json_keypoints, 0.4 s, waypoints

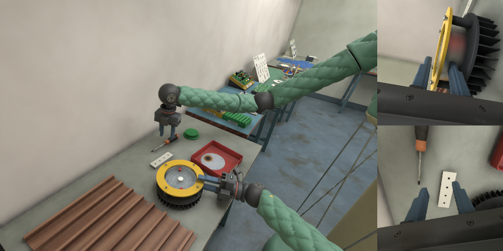R 916 -206 117, 0 0 -100, -96 28 0, 42. L 757 27 81, 98 -21 -1, -1 0 -100, 30. Base. Camera 841 551 658, -2 -85 -53, -100 -3 9
{"right": {"points": [915.3, -206.1, 237.3, 945.6, -215.1, 117.5, 886.0, -197.6, 117.2]}, "left": {"points": [639.4, 52.7, 82.1, 756.4, 27.3, 55.8, 756.9, 27.2, 106.2]}, "base": [0.0, 0.0, 0.000]}

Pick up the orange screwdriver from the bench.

{"right": {"points": [923.3, -276.1, 225.2, 951.3, -296.7, 105.2, 895.6, -255.9, 105.1]}, "left": {"points": [639.3, 52.3, 81.8, 756.4, 26.9, 55.9, 756.7, 26.9, 106.2]}}
